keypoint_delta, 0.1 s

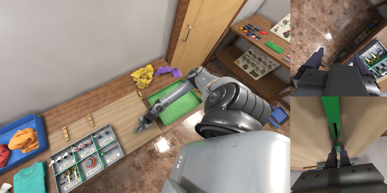R -49 901 145, -49 80 -35, 58 0 -81, 15. L -316 752 -343, 0 100 0, -87 0 49, 94. Base. Camera 931, 0 90 43, 100 0 0

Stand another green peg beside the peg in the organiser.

R500491500503500495497500505 L500500500 B500500500
